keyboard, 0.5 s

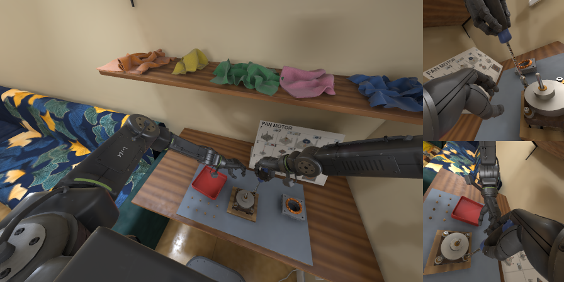R 200 502 296, -7 100 -6, -64 1 77, 20, tips 12 19 104, 19 52 105, 5 53 105, -9 36 47, -18 35 43. L 135 613 364, 39 90 -17, -91 35 -23, 26, tips 12 -20 104, 20 -59 106, 5 -58 105, -8 -34 55, -18 -33 50. Base. Camera 753, 0 71 70, 100 0 0

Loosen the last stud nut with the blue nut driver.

R> a1 k1 e17 x15
